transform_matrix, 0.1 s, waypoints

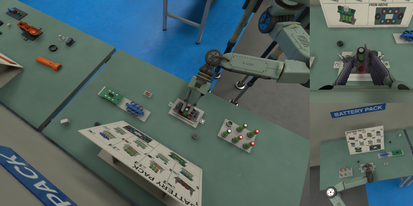R 814 -167 68, 81 0 -59, -1 -100 -1, 17. Base. Camera 1145 -117 757, -37 -25 -90, -52 85 -3
matrix: 0.586 -0.010 0.811 0.814 -0.015 -1.000 -0.001 -0.167 0.810 -0.012 -0.586 0.068; gripper: 0.017
base: 0.000 0.000 0.000

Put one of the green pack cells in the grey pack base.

matrix: 0.591 -0.006 0.807 0.814 -0.007 -1.000 -0.002 -0.167 0.807 -0.004 -0.591 0.067; gripper: 0.028
